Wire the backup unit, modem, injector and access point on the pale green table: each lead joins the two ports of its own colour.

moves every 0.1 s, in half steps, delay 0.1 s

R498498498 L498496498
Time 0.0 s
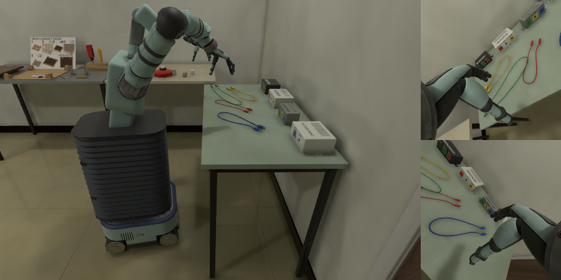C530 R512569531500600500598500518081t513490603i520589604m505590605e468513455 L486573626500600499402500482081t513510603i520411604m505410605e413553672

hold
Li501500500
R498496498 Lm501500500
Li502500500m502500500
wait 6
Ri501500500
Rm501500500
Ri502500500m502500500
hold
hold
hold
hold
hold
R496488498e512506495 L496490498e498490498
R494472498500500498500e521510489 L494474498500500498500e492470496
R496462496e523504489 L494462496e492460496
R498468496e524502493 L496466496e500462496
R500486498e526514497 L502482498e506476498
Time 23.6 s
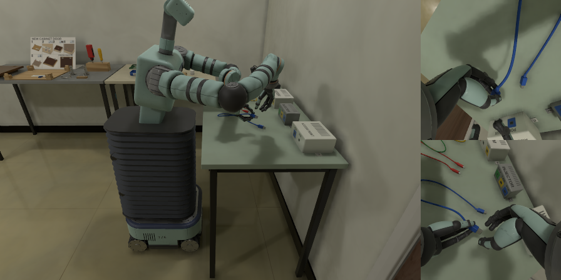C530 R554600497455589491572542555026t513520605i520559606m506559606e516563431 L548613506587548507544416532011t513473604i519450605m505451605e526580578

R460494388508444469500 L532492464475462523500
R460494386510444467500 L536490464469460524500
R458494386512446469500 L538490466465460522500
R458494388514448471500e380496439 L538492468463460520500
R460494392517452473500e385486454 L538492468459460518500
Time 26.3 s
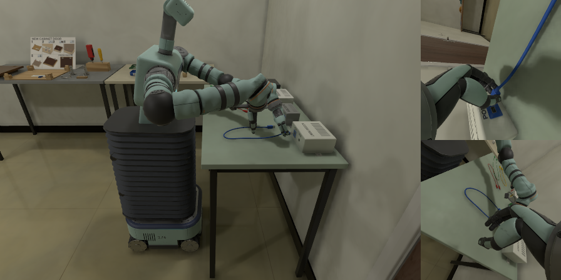C530 R539599446510600498515500599026t513520605i520559606m506559606e465559400 L584625487550587501499499600011t512473604i519450605m505451605e520592568

L506500506
L508496504
L510496503
L510496503
L508496504
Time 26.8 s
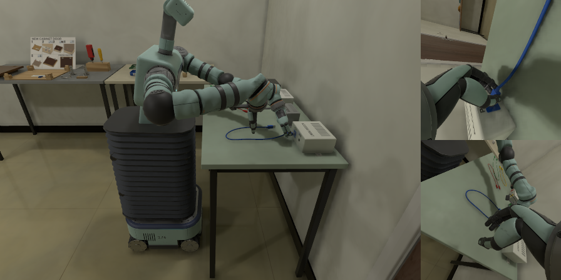C530 R539599446510600498515500599026t513520605i520559606m506559606e465559400 L587627488549587502499498600010t513473604i519450605m505451605e520590566

hold
hold
L502498504
hold
hold
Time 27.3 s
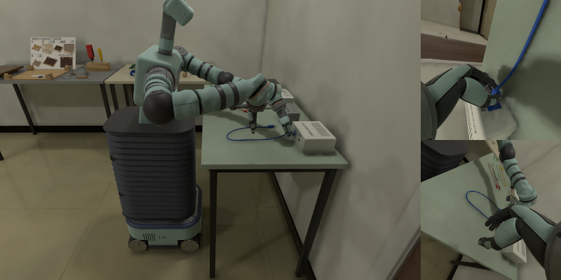C530 R538599446510600498515500599026t513520605i520559606m506559606e465560400 L588627488549587502499498600010t513473604i520449605m505451605e520588565

hold
L500498506t500482493i499510497m499510496
L502498508t503469484i497517493m499516491
L505498510t505460474i496522489m499521487
L507498510i496523488m499522486
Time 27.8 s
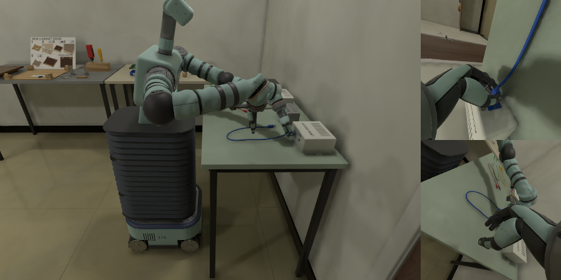C530 R538599446510600498515500599026t513520605i520559606m506559606e465560400 L588627489549587502499498600009t513472604i520449606m505450605e520588565

L513498509i496525487m499524485
L517498511
L519500513e504480492
L519502513e504480494
L519502515t505461474i494524488m498523486e502484492
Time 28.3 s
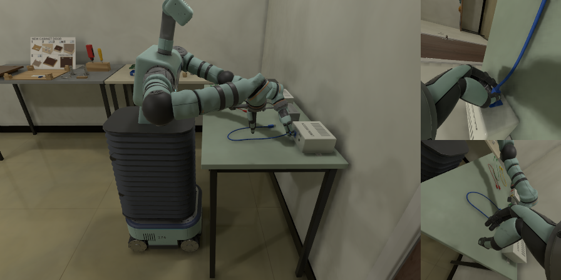C530 R538598446510599498515500599026t513520605i520559606m506559606e465560400 L590626489549587502500498600008t514471603i521450605m505450605e521586564

L519502515e500484492
hold
hold
hold
hold
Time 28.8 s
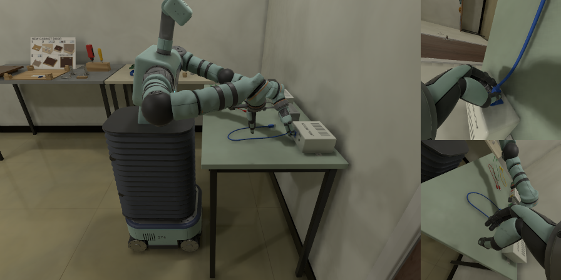C530 R538598446510599498515500599026t513520605i520559606m506559606e466560400 L591626489549587501500498600008t516470603i521449605m506450606e521584564

L506500508t501478490i497513495m498513494
L498496502t499500500i500501500m500501500
L498496502t500501500i500499500m500499500
L498496502t500501500i500498500m501498500
L494498502500498498500t500501499i500498499m500498499
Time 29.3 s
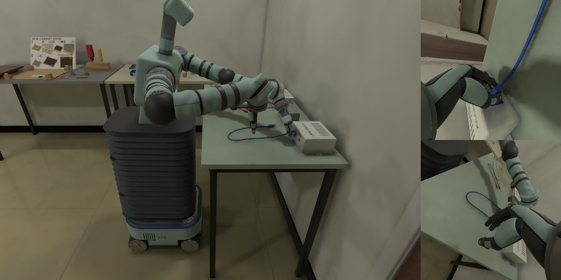C530 R539599446510600498515500599026t513520605i520559606m506559606e466560400 L591626489549587502499498600012t516473604i522448606m506448606e521585565

L490498501498498498500t500502500i500497500m500498500
L490498501t499504500i499496500m500495500
L490498501498500498500t498505501m499496500
L492498502t497504501m499498500
Lt498501501i499500500
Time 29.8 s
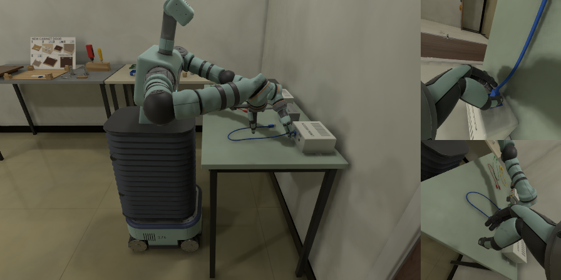C530 R539599446510600498515500599026t513520605i520559606m506559606e465559400 L589626489550587501498499600022t514477604i521444606m506443606e521586567

hold
Lt500496500i499504500m500504500
Lt500494500i500506500m500506500
Lt500494500i500506500m500506500
Lt500495500i500506500m500506500
Lt500500499i500506500m500506500
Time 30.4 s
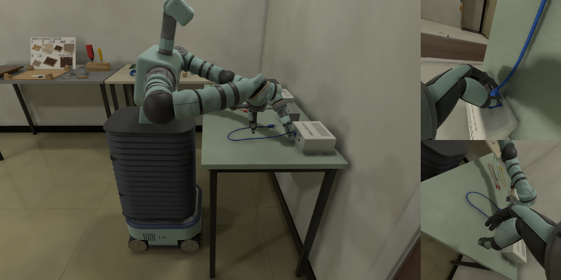C530 R539599446510600498515500599026t513520605i520559606m506559606e465559400 L589626489550587501498499600014t513475605i520448606m505448606e521587567

Lt500495499i500503499m500503499
Lt501487496i499505498m500505497
Lt502480493i498507496m499507495
Lt502478492i498509496m499509495
hold
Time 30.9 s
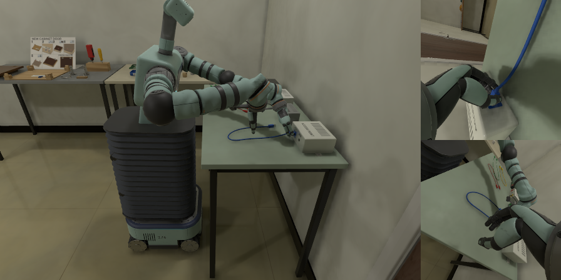C530 R539599446510600498515500599026t513520605i520559606m506559606e465559400 L589627489550587501498499600011t513474605i520451606m506451606e521587567

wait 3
L496494502
hold
hold
Lt503475490i498512495m500512494
L498494504t505463479i496519491m499518489
L504496506t507457472i495523488m498522486
L506496508t506457471
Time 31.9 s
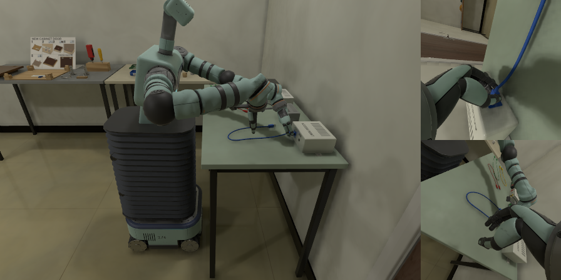C530 R539599446510600498515500599026t513520605i520559606m506559606e465559400 L589626489550587501498500600009t513472604i521451605m506451605e521587567

L511498509
L515498511i494524488
L515498511i494523488
L517500511
hold
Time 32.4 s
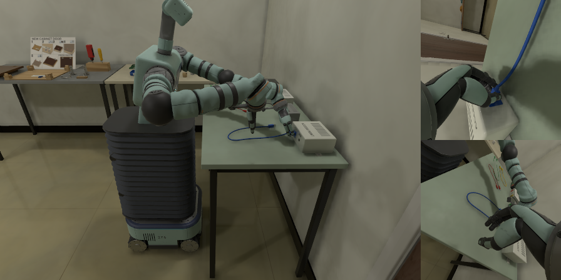C530 R538598446510599498515500599026t513520605i520559606m506559606e465560400 L590626489550587501499500600008t515471604i521450605m506450605e521586566

L515500511
hold
hold
L504496506t503466482i495518492m497518491
L496494502t500487496i498506498m499507498
L496494502t500501500i499499500m499500500
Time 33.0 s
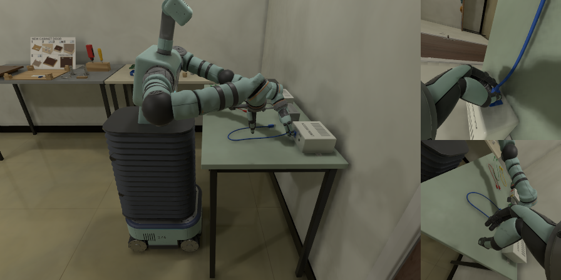C530 R538598446510600498515500599026t513520605i520559606m506559606e466560400 L590626489550587501499500600008t516471604i523450605m507450605e521586566

Li498498500m499499500
L496496502t500501499i499498500m499498499
L494496500t500501499i500498499m500498499
L492496500t499505499i500495499m500495499
Lt498505500i499496500m499496500
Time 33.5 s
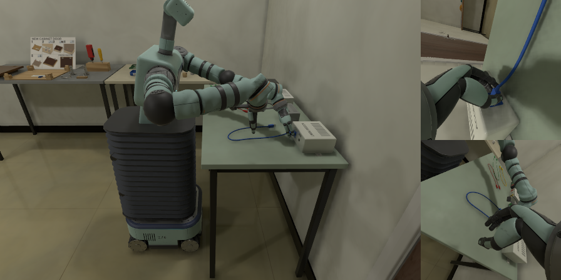C530 R539599446510600498515500599026t513520605i520559606m506559606e465559400 L590626489550587501498499600014t516475604i522448605m507448605e521586567

L494498502t497504500i498497500
Lt498501500
Lt498496501i498505500m499505500
Li499504500
Li500504500m500505500
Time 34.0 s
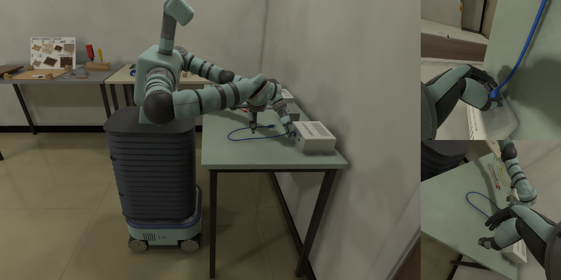C530 R539599446510600498515500599026t513520605i520559606m506559606e465559400 L589626489550587501498499600021t513478604i520444605m506444605e521587567

Lt500495500i500505500m500505500
Lt500499500m500505500
Li500504500m500503500
Lt500495499i500501500m500502499
Lt501487496i499504498m500505497
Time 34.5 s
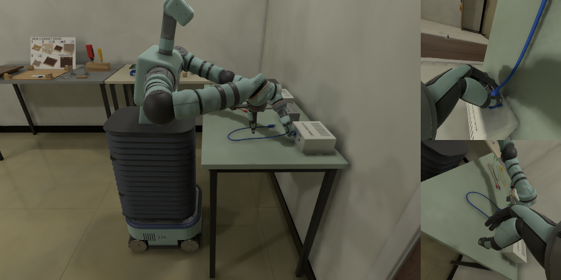C530 R539599446510600498515500599026t513520605i520559606m506559606e465559400 L589626489550587501498500600013t512476605i520451606m505451606e521587567

Lt502480493i498507497m499508496
Lt502479492i498508496m499509495
hold
L496494502i499508497
Lt502481493
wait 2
L498494502t504470486i497514494m499515492
L500496504t507458473i496521489m499521487
L504496506t507457472i496522489m500522486
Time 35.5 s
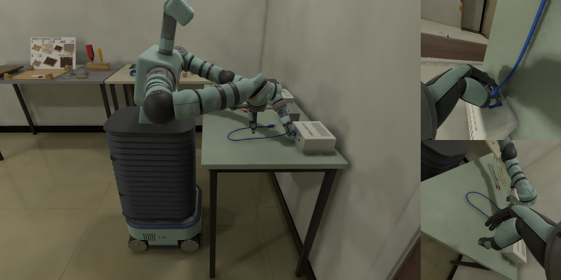C530 R539599446510600498515500599026t513520605i520559606m506559606e465559400 L589626489550587501498499600010t513473604i520451605m504451605e521587567

L508496508
L511498509
L515498511
L515498511
L515500511
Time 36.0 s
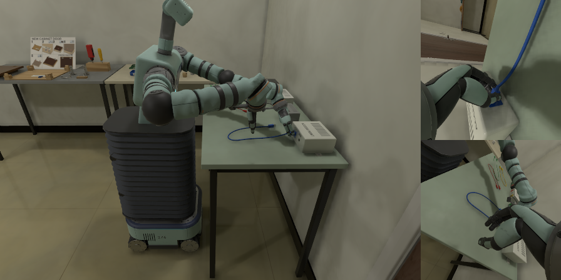C530 R538598446510599498515500599026t513520605i520559606m506559606e465560400 L590626489550587501499500600008t515471604i520451605m505451605e521586566

hold
hold
L504496506t502467482i497517492m498517491
L496494502t500487496i499506498m499506498
L496494500t500501500i501500500m499500500
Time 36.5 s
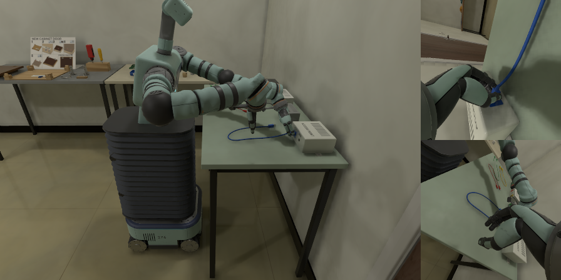C530 R538598446510600498515500599026t513520605i520559606m506559606e465560400 L590626489550587501499499600009t515471604i519450605m506451605e521586566

L496494502t500501500i501499500m499499500
L494496502t500501500i500498500m500498500
L492498502t500501499i500498499m500498499
Lt500504500i500495500m500495500
Lt498504500
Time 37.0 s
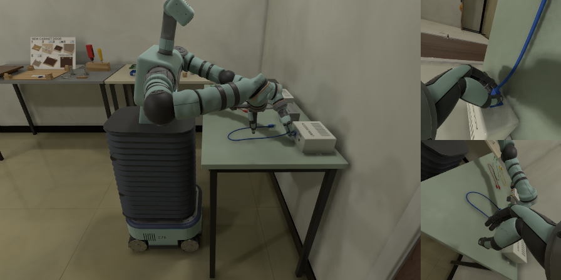C530 R539599446510600498515500599026t513520605i520559606m506559606e465559400 L590626489550587501498499600014t515475604i519448605m506448605e521587567

L496496502m500497500
Lt497495500i500504500m499505500
Lm499505500
Lm500505500
Lt500501500i500505500m500505500
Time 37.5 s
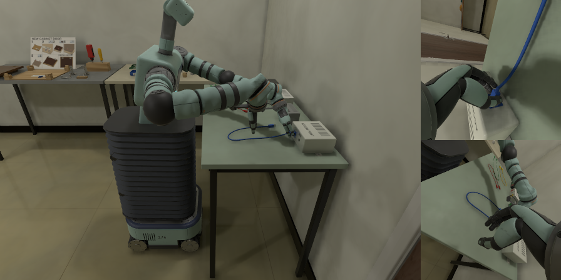C530 R539599446510600498515500599026t513520605i520559606m506559606e465559400 L589626489550587501498499600015t513475604i520447605m505448605e521587567

Lt500501500i500504500m500505500
Li500505500m500500499
Lt501491498i500501499m500502498
Lt501483495i499503498m500505497
Lt502478492i499506497m499509496
